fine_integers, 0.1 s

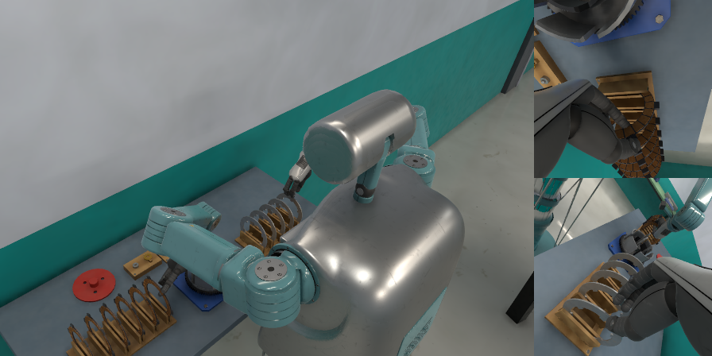R 430 -336 156, 13 0 -99, -6 100 -1, 18, tips 15 30 124, 21 63 126, 4 63 125. L 414 214 123, -36 91 -22, -50 0 86, 8, tips 15 -30 124, 15 -62 125, 6 -44 72. Base. Camera -261 653 1142, 50 -61 -62, -72 -69 9
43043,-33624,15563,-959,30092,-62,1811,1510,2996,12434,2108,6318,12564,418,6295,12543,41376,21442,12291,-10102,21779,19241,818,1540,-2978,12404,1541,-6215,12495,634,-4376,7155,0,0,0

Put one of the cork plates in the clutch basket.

43042,-33626,15566,-959,30091,-62,1837,1519,2990,12439,2106,6319,12554,418,6253,12498,41357,21432,12326,-10104,21777,19240,0,1653,-4475,12002,1736,-4817,12057,634,-4377,6855,0,-4,0
